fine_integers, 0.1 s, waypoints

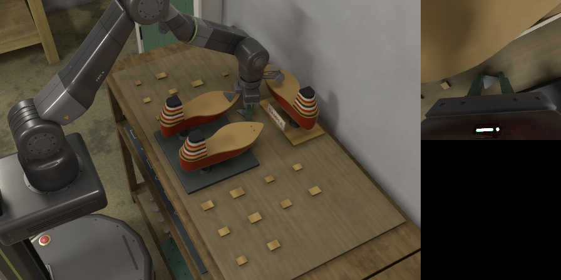R 669 -42 873, 0 0 -100, -35 -94 0, 36. Base. Camera 106 -909 1919, 29 59 -76, 90 -44 0
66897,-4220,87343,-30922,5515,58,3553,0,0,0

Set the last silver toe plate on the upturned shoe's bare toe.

66854,-4288,90262,-30885,5763,23,2497,15,2,4
